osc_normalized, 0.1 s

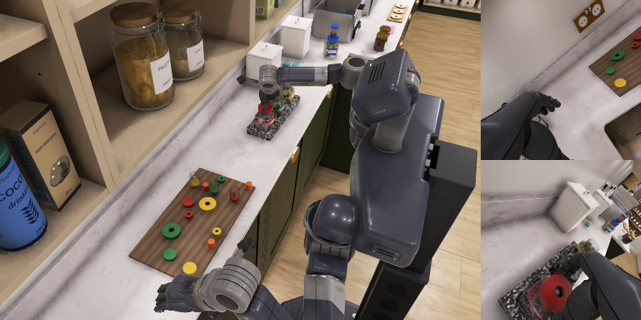R 524 -461 130, 0 0 -100, 30 -95 0, 59, tips 17 9 125, 25 82 126, 7 84 125, -10 42 56, -22 42 51. L 299 457 259, 0 0 -100, -100 0 0, 96, tips 15 12 123, 21 -106 124, 4 -106 125, -13 -107 122, -28 -104 102. Base. Camera 37 760 1047, 32 -66 -68, -90 -44 0

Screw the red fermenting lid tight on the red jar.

[-0.002, 0.006, 0.003, -0.005, 0.002, 0.268, -0.46, 0.000, 0.000, 0.000, 0.002, 0.011, 0.000, 0.000, 0.000, 0.000, 0.000, 0.000, 0.019, 0.000, 0.000, -0.006, 0.000, 0.000, 0.000, 0.000, 0.000, 0.000, -1.00, 0.000, 0.000, 0.000, 0.000, 0.000, 0.000, 0.000, 0.000, 0.000, 0.000, 0.000, 0.000, 0.000, 0.000, 0.000, 0.000, 0.000, 0.000]
